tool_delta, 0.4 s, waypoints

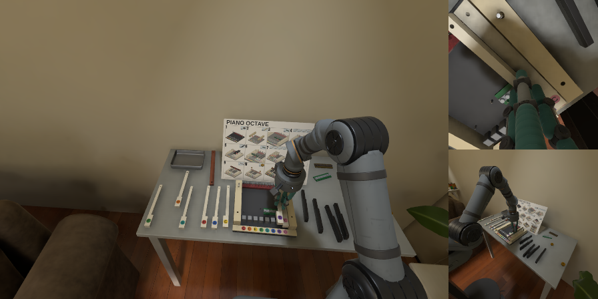R 236 731 485, 0 100 1, 100 0 -9, 20. Base. Camera 800, 0 67 75, 100 0 0

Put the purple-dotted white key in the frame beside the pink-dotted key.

R500500509500500500493 B500500500
